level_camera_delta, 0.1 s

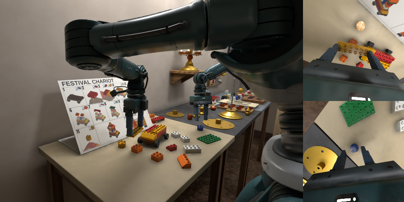R 269 281 919, 6 98 -17, -93 0 -37, 45. L -56 250 669, 0 100 0, 33 0 94, 88. Base. Camera 346, 1 21 98, 100 -3 0

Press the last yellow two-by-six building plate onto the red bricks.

R500500500500500500500 L533486557501512500490 B500500500
